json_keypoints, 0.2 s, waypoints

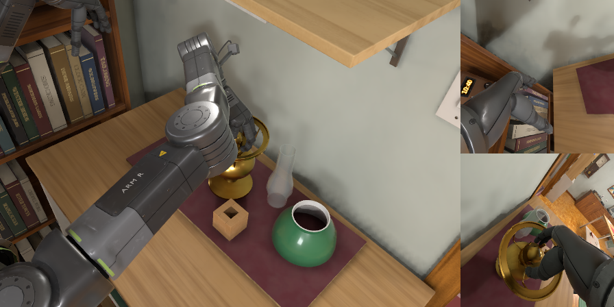R 604 -282 182, 0 -1 -100, -31 -95 1, 59, tips 16 9 124, 24 84 126, 6 83 126, -10 43 56, -22 41 51. L 599 84 351, 0 0 -100, -100 0 0, 96, tips 15 12 123, 21 -106 124, 4 -106 125, -13 -107 122, -28 -104 102. Base. Camera -61 -502 850, 66 22 -72, 38 -92 5
{"right": {"points": [604.1, -280.9, 301.7, 616.0, -243.8, 181.4, 591.1, -319.2, 181.9], "thumb": [16.2, 9.1, 124.4], "index": [23.6, 83.8, 125.7], "middle": [5.8, 83.4, 125.8], "ring": [-9.9, 42.6, 56.0], "little": [-21.9, 41.4, 50.7]}, "left": {"points": [599.2, 83.9, 470.8, 540.8, 83.9, 351.0, 656.8, 84.0, 350.5], "thumb": [15.1, 12.0, 123.1], "index": [21.1, -105.6, 124.2], "middle": [4.0, -106.2, 125.3], "ring": [-12.5, -106.9, 121.5], "little": [-28.1, -104.4, 102.2]}, "base": [0.0, 0.0, 0.000]}

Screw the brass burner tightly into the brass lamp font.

{"right": {"points": [603.5, -282.8, 303.9, 577.9, -239.3, 184.0, 628.9, -326.0, 183.9], "thumb": [15.0, -0.9, 124.4], "index": [23.6, 94.0, 125.7], "middle": [5.8, 94.2, 125.8], "ring": [-9.9, 41.0, 61.7], "little": [-21.0, 38.8, 55.9]}, "left": {"points": [598.9, 82.9, 470.9, 540.5, 83.1, 351.1, 656.5, 83.1, 350.7]}, "base": [0.1, 0.2, 0.000]}
